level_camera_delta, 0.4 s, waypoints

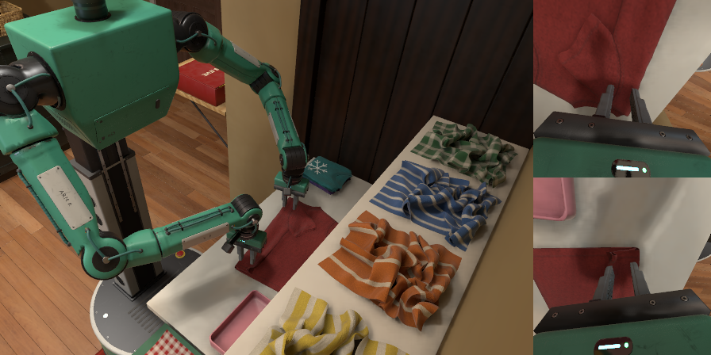R -35 982 750, 0 100 0, -93 1 37, 27. L 108 981 987, 1 100 0, -92 1 39, 27. Base. Camera 1812, 2 66 75, 100 -3 0

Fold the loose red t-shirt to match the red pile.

R593492441500518501500 L630490406500514501500 B500500500
